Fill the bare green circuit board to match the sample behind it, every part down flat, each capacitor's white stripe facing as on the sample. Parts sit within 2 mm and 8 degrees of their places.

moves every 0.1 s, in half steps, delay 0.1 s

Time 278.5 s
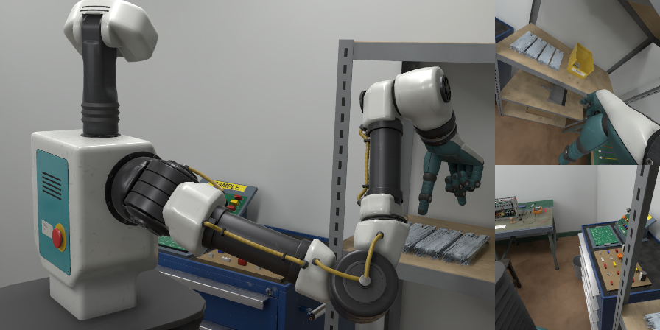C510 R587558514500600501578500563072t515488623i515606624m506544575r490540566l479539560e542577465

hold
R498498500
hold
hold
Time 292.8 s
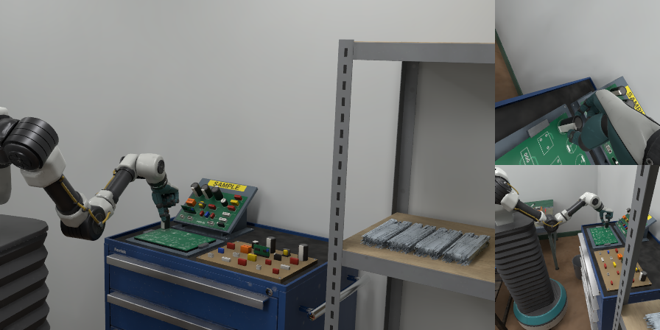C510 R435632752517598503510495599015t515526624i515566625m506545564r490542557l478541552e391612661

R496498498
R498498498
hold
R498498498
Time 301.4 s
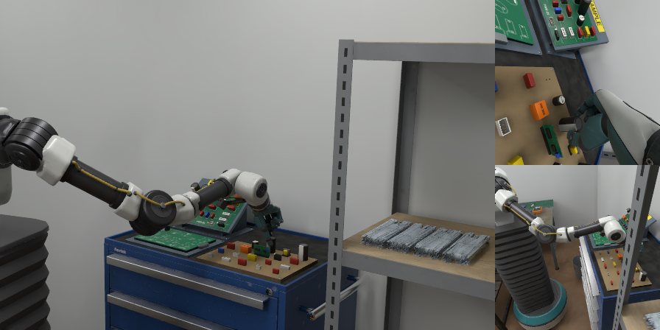C510 R521635702534594501508496600016t515524624i515565626m506544574r490540566l479538559e442596629

Rt501505499i501494498m500500498r500500498l500501499
R498494498t501507499i501493498m500500497r500500497l501501497
R498488498t501509498i501493498m500500497r500500497
R496480498m500500497r500500497l501501498
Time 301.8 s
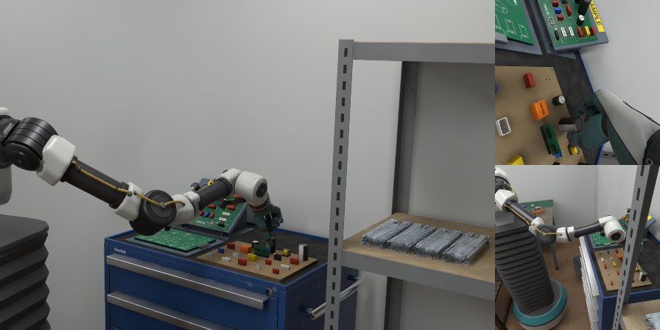C510 R521634702534594501508496600015t515524624i515565625m506544571r490540563l479539556e442596629

R488468503m500500497r500500497l500500498
R477462509t500507498i501492498m500500497r500500497l500500498
R458462519
R441470529t500507499m500500497r500501498l500501498
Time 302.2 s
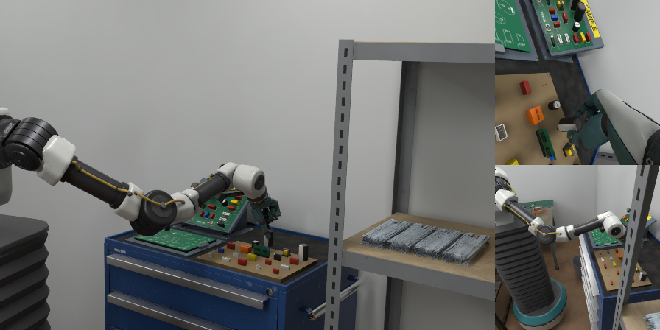C510 R517628705535594501508496600015t515524624i515565625m507544568r491540560l479540554e442597628

R424476541
R413482546
R407488549m500501498r499501499l500501499
R405492551
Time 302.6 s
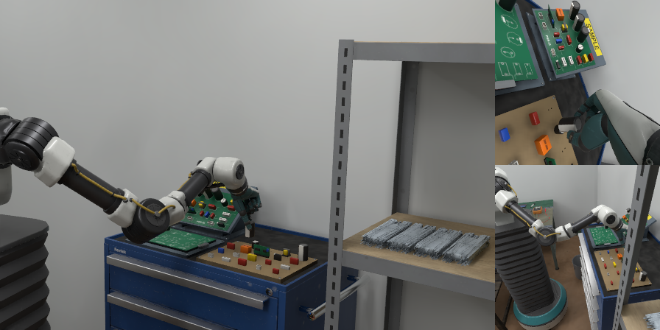C510 R500625714535594501508496600015t515524624i515564625m507544565r490541559l479541553e435604631

R405496551
R403496551
R403496551
R403496553
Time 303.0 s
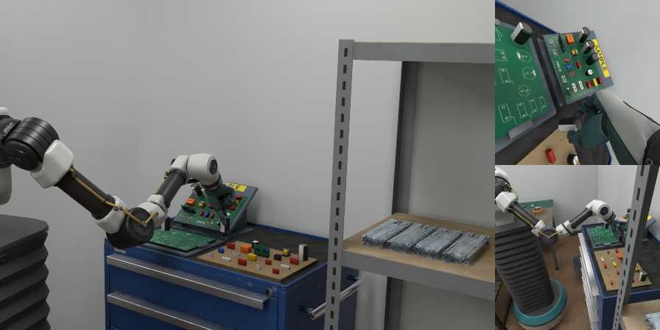C510 R478625726534594501508496600016t515524624i515564625m507545564r490541558l478542552e423611640

R403498553
R405498551
R407502549
R413506546
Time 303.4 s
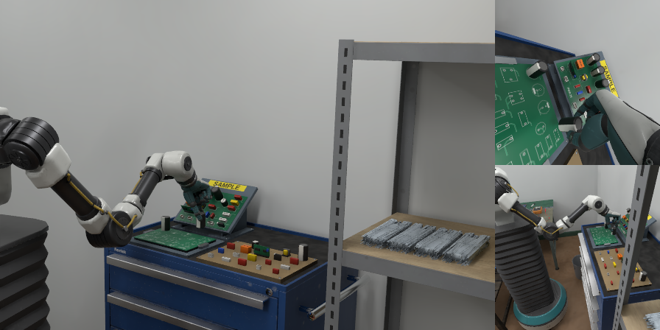C510 R461625736535594501508496600016t515524624i515564625m507545564r490541558l478542552e407614651

R420508541
R433508534
R449512526
R462516518
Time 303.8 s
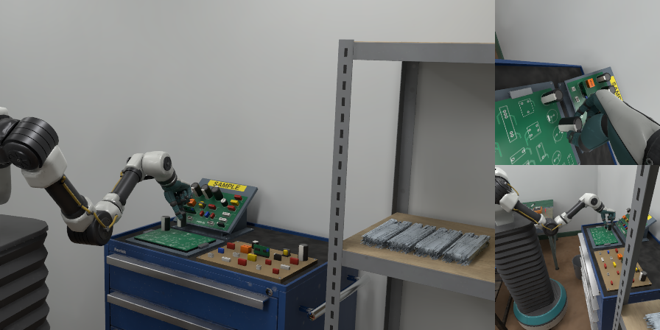C510 R448628744534594501508496600016t515524624i515564625m507545564r490541558l478542552e394615657

R477514511
R488510503
R496506500
R498502498
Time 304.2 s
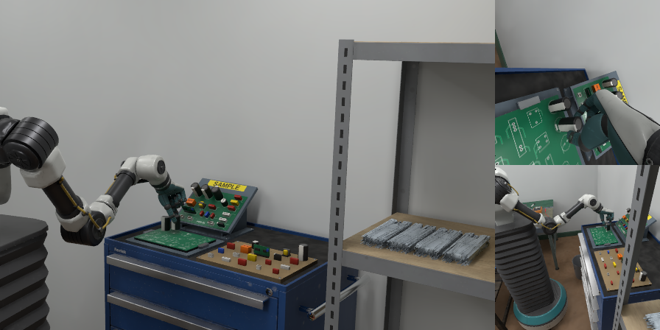C510 R445631745534594501508496600016t515524624i515564625m507545564r490541558l478542552e392615657

hold
hold
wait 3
R498498502498504498500
R496500504496506498500
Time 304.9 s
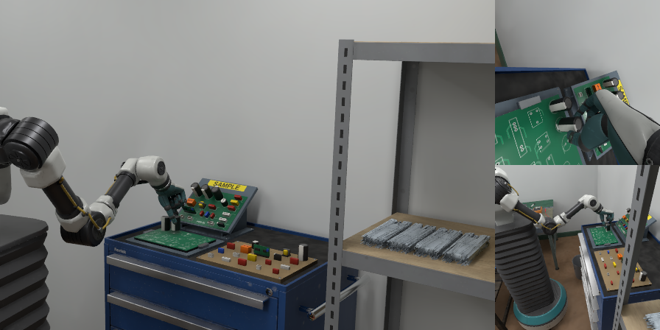C510 R445632746535594499510497599016t515524624i515564625m507545564r490541558l478542552e392615658

R496500502t501508498i501494498r500501499
R498500500500502500500
R498498498
hold
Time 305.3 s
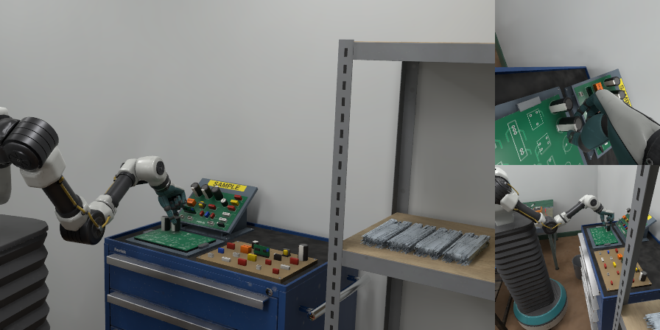C510 R445632746535594498511498599015t515525624i515565625m507545564r490542557l478542552e391615659

R496496498
hold
R498498500
R498498498
R498498498
hold
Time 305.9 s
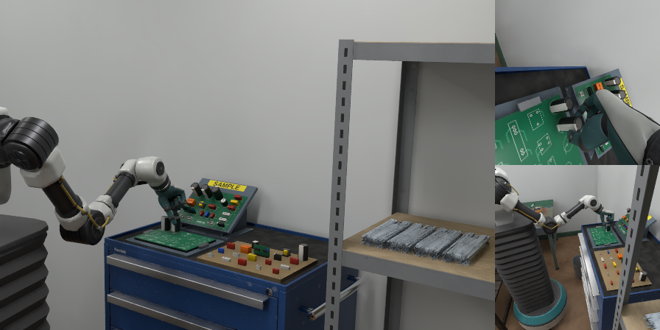C510 R445633746535594498511498599015t515525624i515565625m507545564r490542557l478542552e391615658

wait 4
R498498498
hold
hold
R498496498
R498492498
R498490500
R498490500
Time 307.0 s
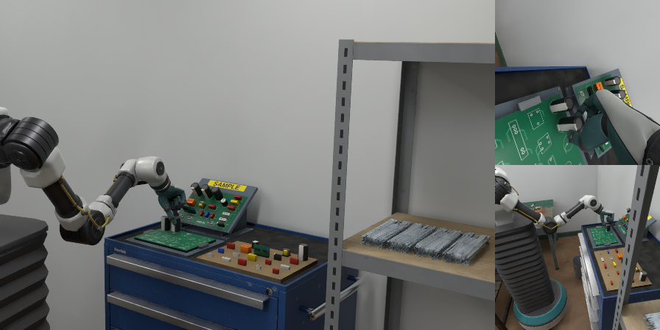C510 R445632746535594498511498599015t515525624i515565625m507545564r490542557l478542552e391614659

hold
hold
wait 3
R498498498
R498500496500498500500
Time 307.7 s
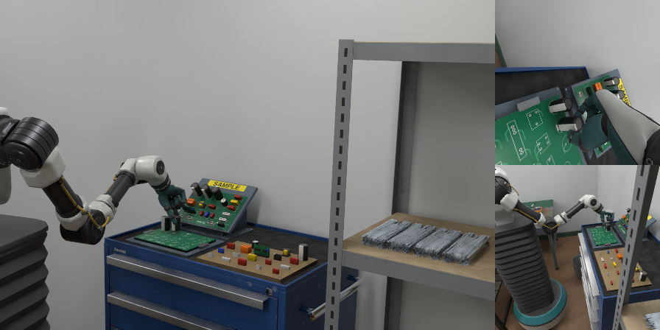C510 R445632746535594498511498599015t515525624i515565625m507545564r490542557l478542552e391614659

R498500496
R498498498
R498498498
R496498498
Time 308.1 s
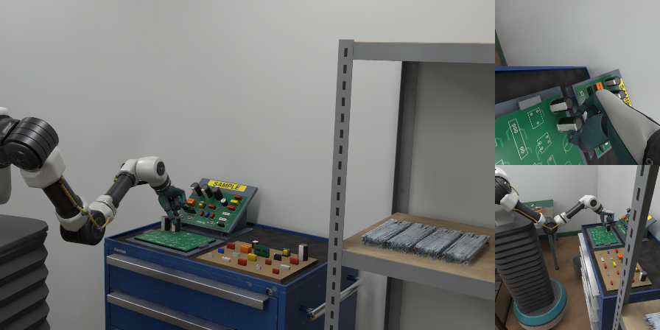C510 R445633746535594498510498599015t515525624i515565625m507545564r490542557l478542552e391615658

hold
R498496498
R498498498
hold
hold
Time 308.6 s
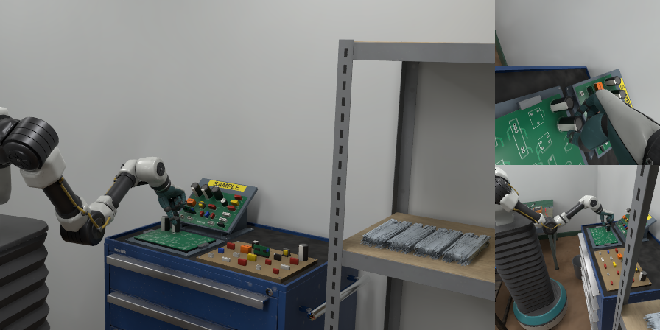C510 R445633746535594498510498599015t515525624i515565625m507545564r490542557l478542552e391615658

hold
R498500500
R498504500502500500500
R498502498
hold
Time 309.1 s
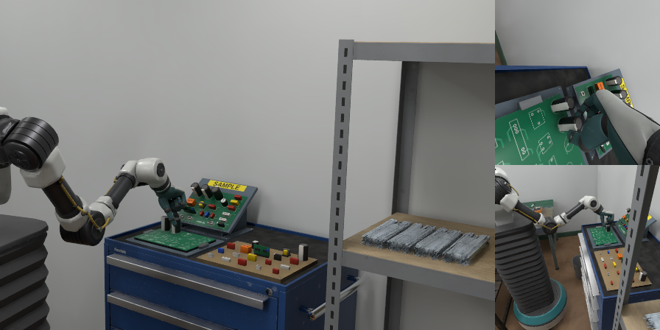C510 R445634746535594499510497599015t515525624i515565625m507545564r490542557l478542552e391615658

hold
hold
Rt500504500i500496500
R498496498t500499500i500499500
Rt500498500i500502500
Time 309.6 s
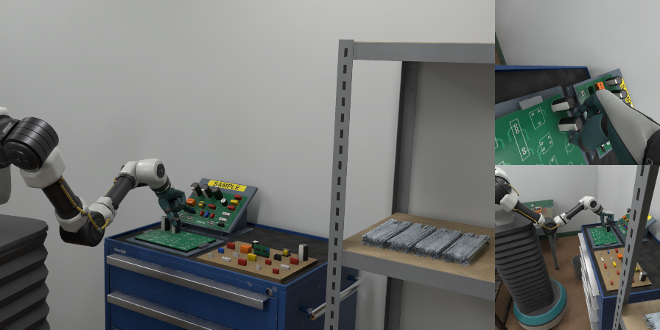C510 R445634746535594499510497599017t515524624i515566626m507545564r490542557l478542552e391615658

Rt500496500i500504500
Rt500495500i500507500m500500502r500500502l500500502
Rt500496500i500506500m500499505l500498504
Rt500499500i500504500m500500506r500497504l500499503
Rm500500506r500497504l501498504
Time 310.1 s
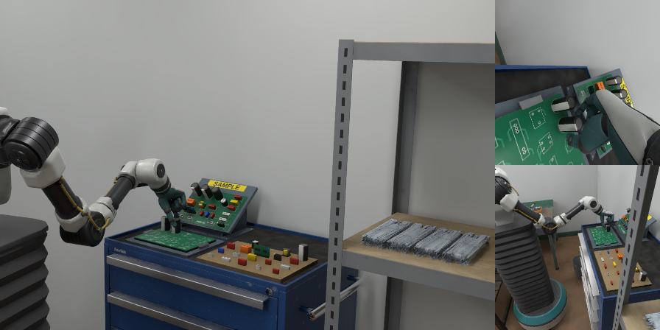C510 R445634746535594499510497599025t515519624i515573625m507544568r490542559l478540555e391615657

Rm500499505r500498504l501499504
hold
R496492498r500500502
R496484498
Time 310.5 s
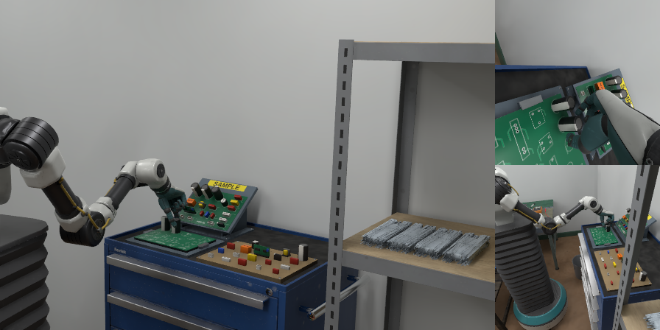C510 R445634746535594499510497599024t515520624i515574625m507543574r490539564l479539559e391615657

R498474498r500501501
R502464496500498498500r500501501
R514464482500492498500r500501501
R532474462500484498500
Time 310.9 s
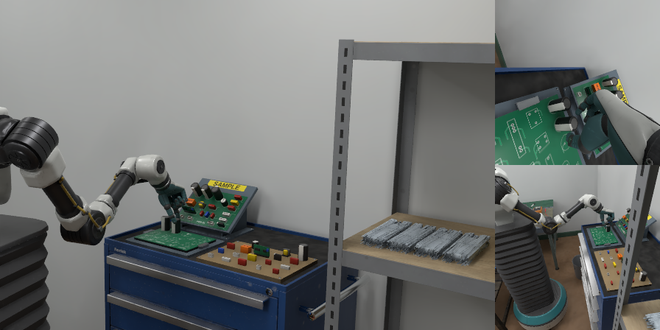C510 R446628744535594500508497600024t515520624i515574625m507543574r490540566l479539559e393614658

R548484444500476496500
R559490433501470494500
R564492428501466494500
R566494424502466496500
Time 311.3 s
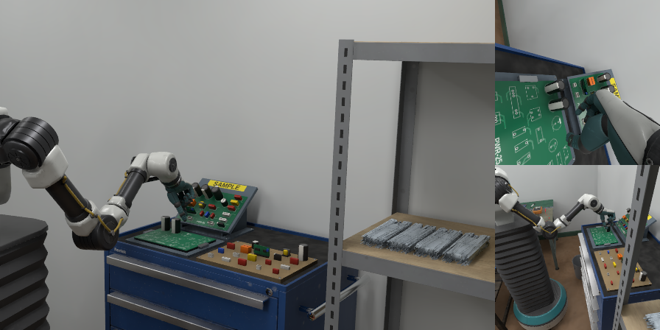C510 R456626734538592507491497600024t515520624i515574625m507543574r490540566l479539559e409618644

R568494424502466496500
R566496424502464496500
R566496424502464496500
R568496424502464496500
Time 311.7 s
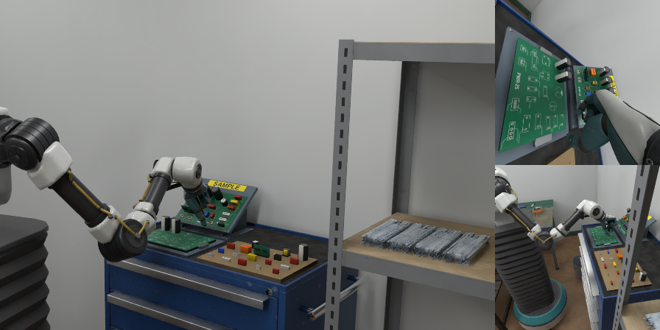C510 R473626716538590518463497593024t515520624i515574625m507543574r490540566l479539559e432611621

R566498424502466496500
R568500424504466496500
R568502424504466498500
R570504424504466498500
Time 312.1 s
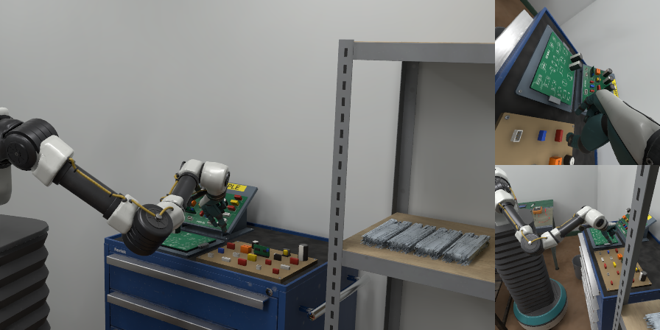C510 R488627701536589529441497581024t515520624i515574625m507543574r490540566l479539559e447594601

R566506428504466498500
R565512430504466498500
R558516439504470498500
R546524448504474498500
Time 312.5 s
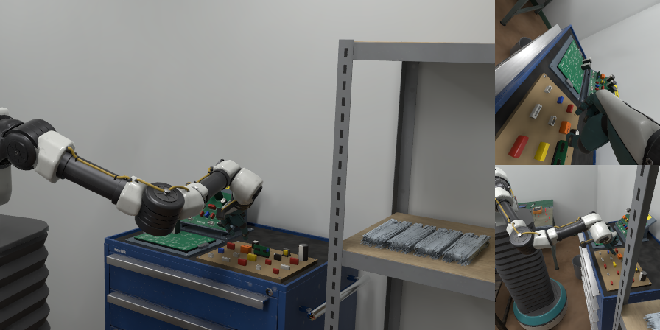C510 R502629687529587539424496565024t515520624i515574625m507543574r490540566l479539559e452584598

R530530462502480498500
R515530476500488500500
R505524489500494500500
R500514496
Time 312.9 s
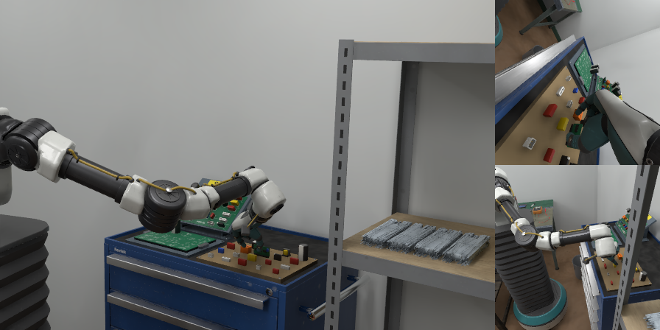C510 R507636681525586544418496557024t515520624i515574625m507543574r490540566l479539559e451586604

R498506498
hold
hold
hold
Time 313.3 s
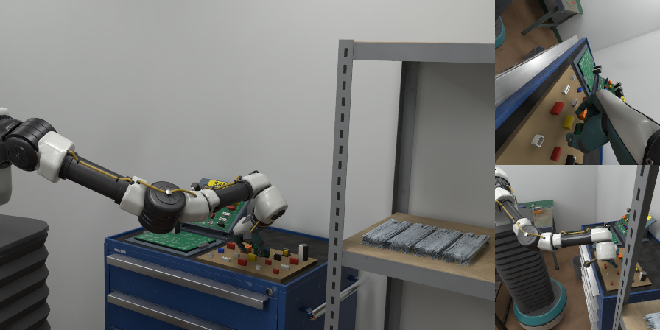C510 R507637681525586543418496556024t515520624i515574625m507543574r490540566l479539559e451586605

hold
hold
R496494498
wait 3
R496508500t500505500i500495500
R494518501
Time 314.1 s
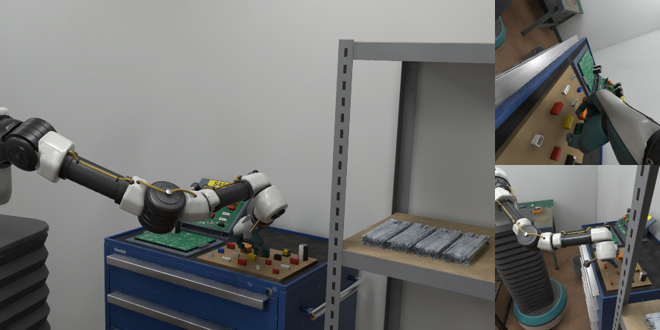C510 R507637681526586543418496556022t515521624i515573626m507543574r490540566l479539559e451587605

R494516501i500495500
R496506498t500503500i500495500
Rt500503500i500495500
Rt500503500i500494500
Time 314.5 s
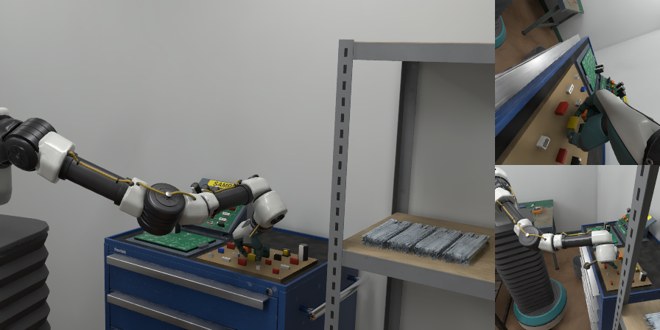C510 R507640681525586543418496556014t515526624i515566626m507543574r490540566l479539559e450588606

Rt500504500i500494500
Rt500501500i500497499
Rt500506499i501494498m500500498r500500498l500500499
Rt500507498i501493497m500500497r500500497l501500497
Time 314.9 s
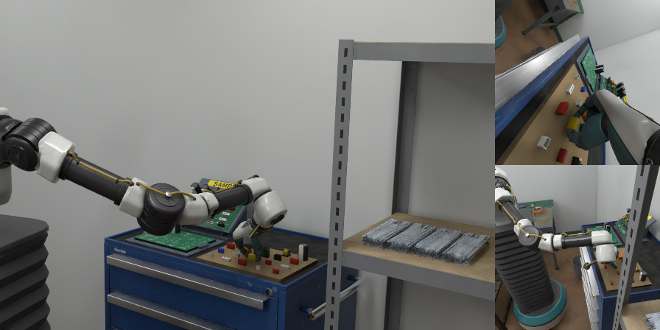C510 R507640681525586543418496556012t515526625i515564625m507543573r490540565l479539559e450588606

R496488498t500509498i501492498m500500497r500500497
R494480501t501508498m500500497r500500497l501500497
R487472510m500500497r500500497
R478468521m500500497r500500497l500500498
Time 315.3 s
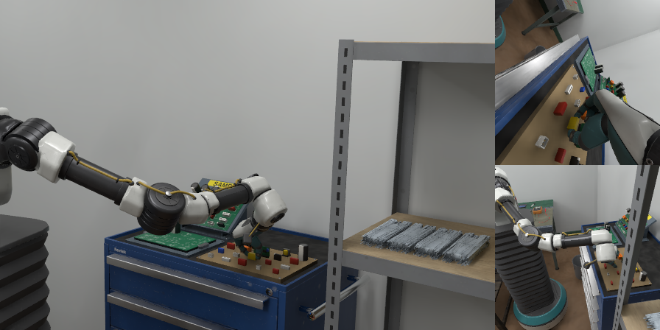C510 R506637682525586543418496556012t515527624i515563625m507543569r490540561l479539555e451587605

R464470534
R449476550m500500497r500501498l500501498
R435482566
R428488575
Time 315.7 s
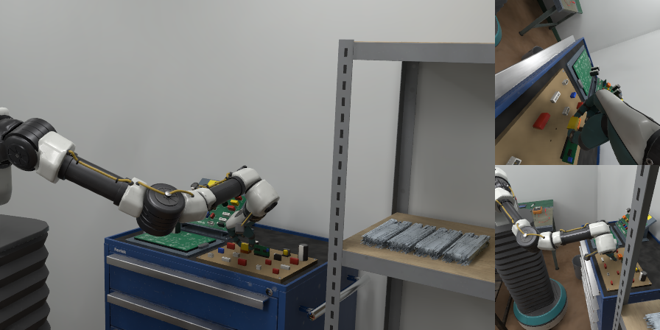C510 R499633690526586543418496556012t515527624i515563625m507544566r490540559l479540553e449589605

R422492579m499501498r499501499l500501499
R423496581
R424498579
R428500577
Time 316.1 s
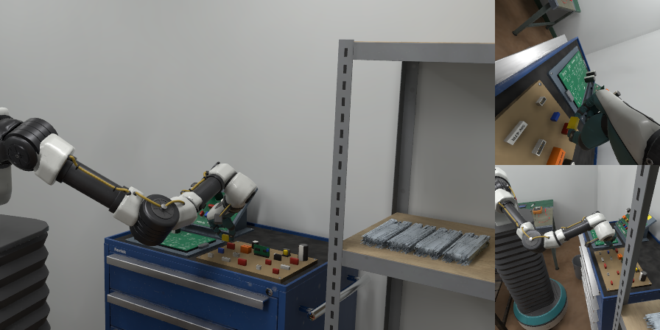C510 R482633709525587543418496557012t515527624i515563625m506544564r490541558l478541552e443599614

R435502568
R444504557
R457508543
R467510532
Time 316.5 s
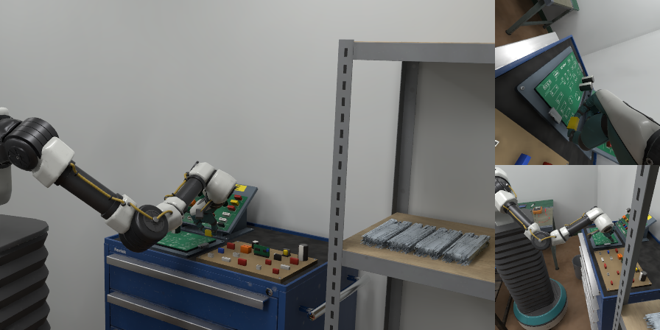C510 R471634720525586543418496556012t515527624i515563625m506545564r490541558l478541552e435606625

R480512516
R489510507
hold
R496500498
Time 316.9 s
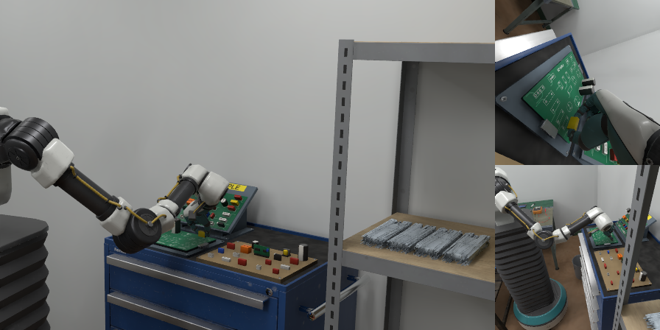C510 R468637724525587543418496556012t515527624i515563625m506545564r490541558l478541552e432608628

R498498498
hold
hold
hold
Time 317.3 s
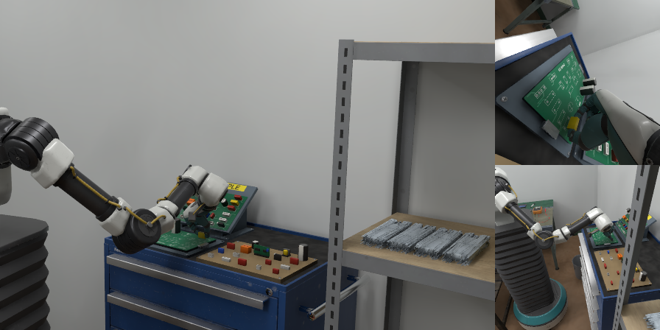C510 R468637724525586543418496556012t515527624i515563625m506545564r490541558l478541552e432608628

hold
R496496500500500498500
R496498500
R496500500
R498502498
R498502498
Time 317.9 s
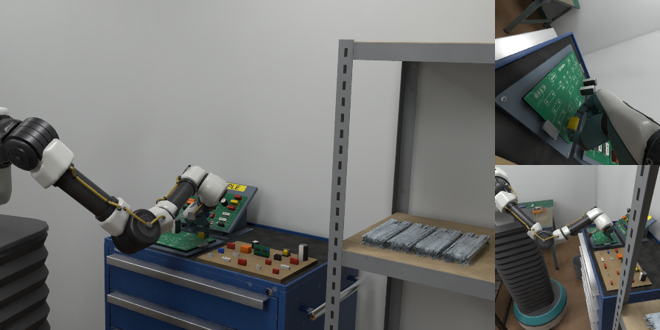C510 R468638724526586543418497557012t515527624i515563625m506545564r490541558l478541552e432609628

hold
R496498498
hold
hold
hold
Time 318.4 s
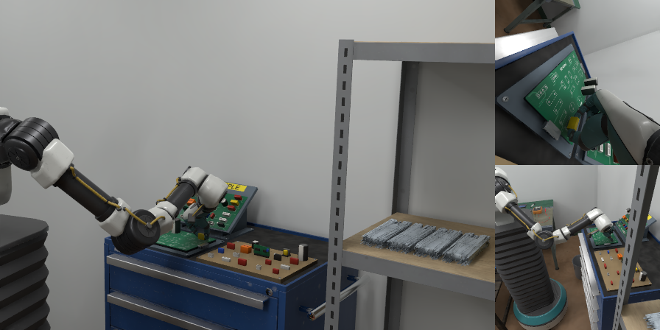C510 R468638724526586543418497557012t515527624i515563625m506545564r490541558l478541552e432609628

R498500498
R498504498
R498502498498500500500
hold
hold
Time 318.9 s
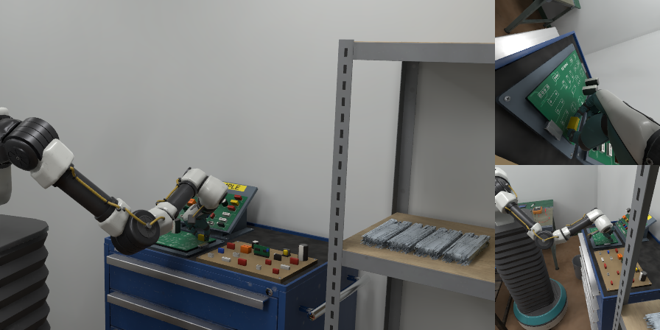C510 R468639724526587542418497557012t515527624i515563625m506545564r490541558l478541552e432609628

Rt500505499i501494499r500501499
Rt500502500i500498500r500501500
Rt500499500i500501500r500499500
R498494500t500497500i500503500r500499500
R498488500t500495500i500505500
R498480498t500492500i500510500m500501503r500500502l500499503
R503472490t500496500i500508500m500500504l500499504
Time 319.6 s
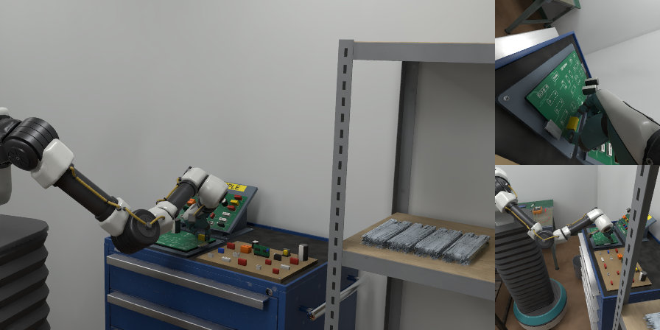C510 R468638724526587542418497557019t515523624i515568626m506545564r490541558l478541552e432608629

R510466479498500500500t500498500i500504499m500500506r500499506l500499503
R522468461494500503500m500500506
R532474444491500507500m500499505r500500504l500500502
R540482431489500509500m500499504r500500502
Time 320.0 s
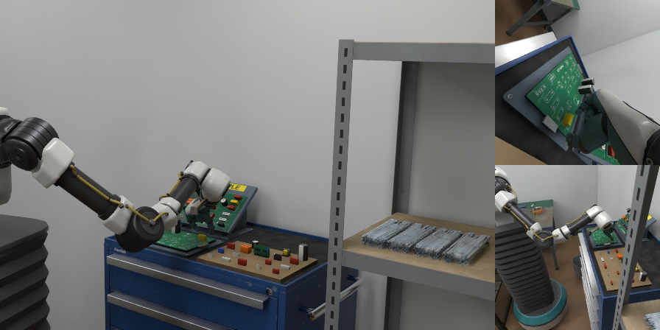C510 R472632717524589539418497557025t515519624i515574625m506544572r490540564l478540556e438604623

R548486422487498510500m500500502r500500502
R551488416487498510500m500500501l501500501
R553490414487500510500l501500501
R552494412487500510500
